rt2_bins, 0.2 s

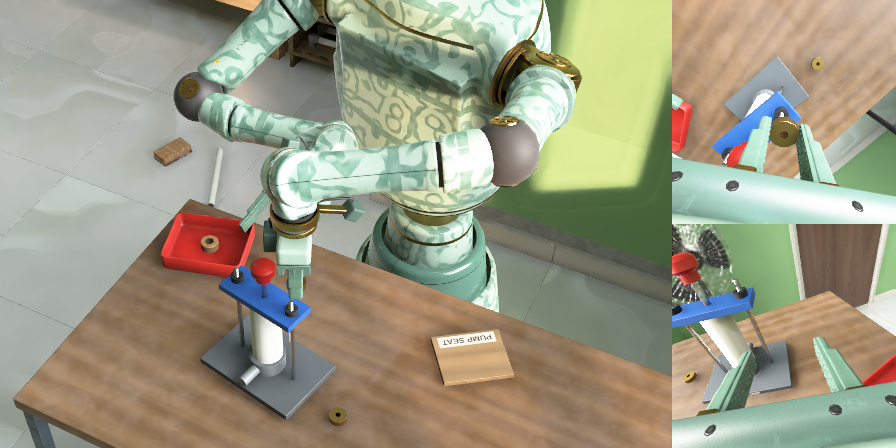R 463 -25 158, 95 6 -31, 7 -100 0, 64. L 567 155 255, 1 0 -100, 76 66 0, 29. Base. Camera 1299 878 1394, -53 -47 -70, -67 74 1

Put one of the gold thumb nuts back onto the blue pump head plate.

0 128 128 128 128 128 128 107 131 124 128 128 128 166 198 128 128 128
